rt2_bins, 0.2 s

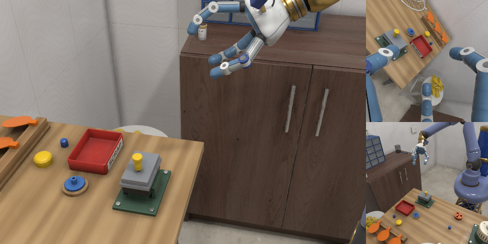R 377 -299 254, 77 38 -51, 52 -83 17, 85, tips 0 -56 147, 41 24 147, -41 24 147. Camera 188 353 600, 28 -75 -60, -94 -34 -1

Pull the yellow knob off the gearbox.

0 164 135 116 97 144 137 127 128 132 128 127 128 128 129 128 128
